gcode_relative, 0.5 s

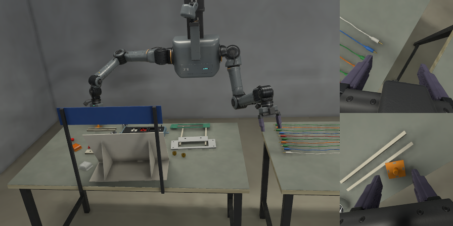R 216 -734 62, 20 -2 -98, -43 -90 -7, 60. L 553 435 150, 39 15 -91, 34 -94 0, 94. Base. Camera 2129 104 958, -90 -14 -40, -12 99 -7

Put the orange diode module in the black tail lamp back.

T1 G91 G1 X6.3 Y-0.5 Z-35.7 A1.8 B-0.6 C0.5 S26.8
